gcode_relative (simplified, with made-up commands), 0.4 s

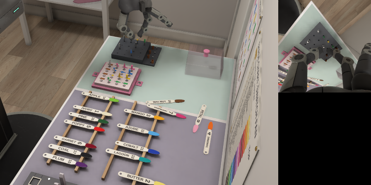R 533 254 84, 5 5 -100, 72 69 7, 11, tips 0 -18 176, 30 123 159, 0 16 178, -30 125 157. Base. Camera 799 -741 739, -18 71 -68, 96 26 3

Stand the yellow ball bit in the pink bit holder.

G91 G1 X-0.2 Y21.6 Z-28.1
